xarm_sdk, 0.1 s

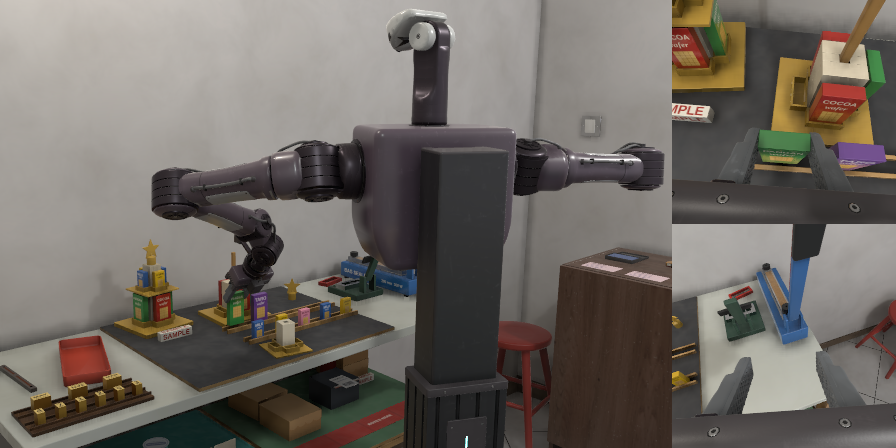R 513 -287 288, 80 14 -58, 17 -98 0, 59. L 531 326 105, 62 30 -73, 43 -90 0, 45. Base. Camera -1244 564 653, 94 -27 -19, -27 -96 1
right.set_servo_cartesian([513.3, -287.2, 287.8, -179.7, -54.8, 9.8])
right.set_gripper_position(459)
left.set_servo_cartesian([531.0, 325.7, 105.4, 180.0, -43.3, 25.7])
left.set_gripper_position(344)
base.move(0.0, 0.0, 0.0)

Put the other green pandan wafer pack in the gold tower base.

right.set_servo_cartesian([513.0, -287.4, 287.6, -179.7, -54.8, 9.8])
left.set_servo_cartesian([535.8, 326.8, 121.8, 180.0, -43.2, 21.7])
left.set_gripper_position(337)
